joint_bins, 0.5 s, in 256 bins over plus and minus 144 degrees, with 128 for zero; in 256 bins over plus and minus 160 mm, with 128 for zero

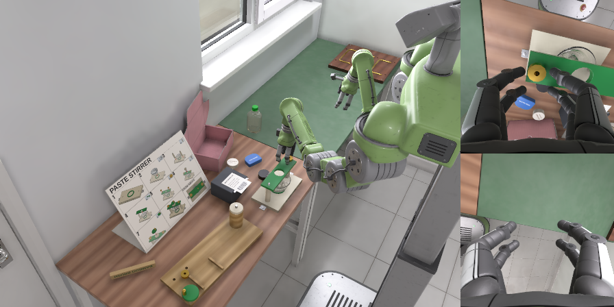R joints 45 -12 51 95 62 -150 89, 386 -501 269, 24 -24 -94, 27 -91 30, 66, tips 19 -41 147, 18 41 147, -18 41 147, -18 -41 146. L joints -42 32 11 58 135 127 97, 479 -166 129, 0 0 -100, -18 98 0, 39, tips 19 27 147, 18 -27 147, -18 -27 146, -18 27 146. Torso joints 789. Base. Camera -28 1017 1275, 41 -62 -67, -83 -56 0

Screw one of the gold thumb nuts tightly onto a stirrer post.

128 128 128 128 128 128 128 134 128 128 128 128 128 128 128 128 128 128 128 128 128 126 126 135 125 132 178 36 128 119 127 128 138 127 128 137 127 128 119 127 128 128 128 128
